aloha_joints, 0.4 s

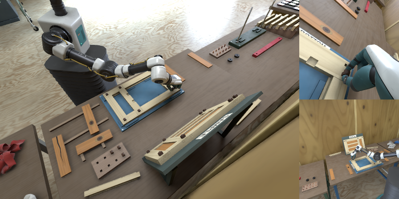R joints 65 5 55 31 -84 -43, 710 -191 873, 5 4 -100, 71 70 6, 2, tips 15 35 124, 16 59 125, 7 45 63, -10 43 56, -22 42 51. Torso joints 257. Base. Camera 718 -814 1560, -16 60 -79, 98 18 -6
[1.135, 0.083, 0.955, 0.543, -1.468, -0.750, 0.02, 0.015, 0.035, 0.124, 0.016, 0.059, 0.125, 0.007, 0.045, 0.063, -0.010, 0.043, 0.056, -0.022, 0.042, 0.051, 0.257, 0.000, 0.000, 0.000]

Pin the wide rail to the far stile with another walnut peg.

[1.145, 0.082, 0.967, 0.541, -1.490, -0.739, 0.06, 0.015, 0.031, 0.124, 0.016, 0.062, 0.125, 0.006, 0.045, 0.063, -0.011, 0.042, 0.056, -0.022, 0.042, 0.051, 0.257, 0.000, 0.000, 0.000]
